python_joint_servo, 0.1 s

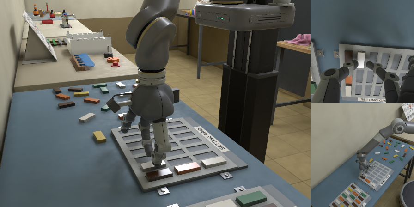R joints -33 68 7 65 -23 56 122, 611 413 48, -1 0 -100, -9 -100 0, 22, tips 0 -24 176, 30 124 157, 0 21 178, -30 124 157. Torso joints 916. Base. Camera 900 965 419, -44 -82 -37, -88 47 0
arm.servo_j([-0.574, 1.187, 0.122, 1.129, -0.405, 0.979, 2.122])
arm.gripper.move(0.022)
arm.move_thumb(0.000, -0.024, 0.176)
arm.move_index(0.030, 0.124, 0.157)
arm.move_middle(0.000, 0.021, 0.178)
arm.move_ring(-0.030, 0.124, 0.157)
torso.move(0.916)
base.move(0.000, 0.000, 0.000)

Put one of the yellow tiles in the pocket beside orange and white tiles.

arm.servo_j([-0.548, 1.146, 0.141, 1.163, -0.429, 0.991, 2.013])
arm.gripper.move(0.021)
base.move(0.000, 0.000, -0.001)
